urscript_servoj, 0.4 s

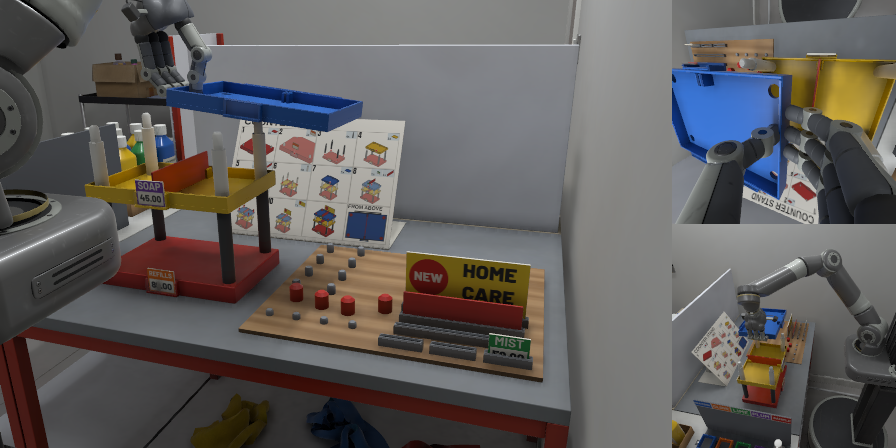R joints 27 41 69 88 -88 112 -79, 604 87 375, -1 -32 -95, 1 95 -32, 0, tips 0 -13 176, 30 10 177, 0 10 177, -30 10 177. Torso joints 823. Base. Camera -369 -525 491, 90 30 -33, 31 -95 -1
servoj([0.4666, 0.7201, 1.2010, 1.5338, -1.5382, 1.9505, -1.3785])
rq_move(255)
set_thumb([0.000, -0.013, 0.176])
set_index([0.030, 0.010, 0.177])
set_middle([0.000, 0.010, 0.177])
set_ring([-0.030, 0.010, 0.177])
set_torso([0.823])
set_base([0.000, 0.000, 0.0000])

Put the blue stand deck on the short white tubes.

servoj([0.2179, 0.7340, 1.1406, 1.4384, -1.5652, 2.0610, -1.3072])
set_thumb([0.000, 0.018, 0.158])
set_index([0.030, -0.005, 0.171])
set_middle([0.000, -0.006, 0.170])
set_ring([-0.030, -0.006, 0.170])
set_base([0.000, 0.000, 0.0001])
